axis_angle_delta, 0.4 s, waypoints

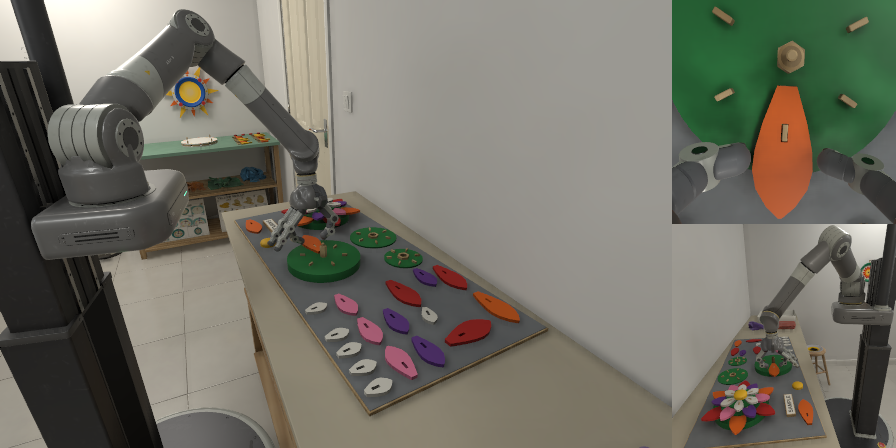R 465 301 57, 2 -12 -99, -96 -29 2, 53, tips 0 -39 162, 30 123 159, 0 37 164, -30 122 159. Base. Camera 362 -762 563, 15 91 -39, 98 -18 -3

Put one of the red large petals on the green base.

position: 4.9 -7.1 4.6; rotation: 0.89 0.41 0.19 3.1; gripper: 5.3; thumb: 0.0 0.0 0.1; index: 0.0 0.1 -0.1; middle: 0.0 0.0 0.1; ring: 0.0 0.3 -0.2
base: 0.0 0.0 0.0
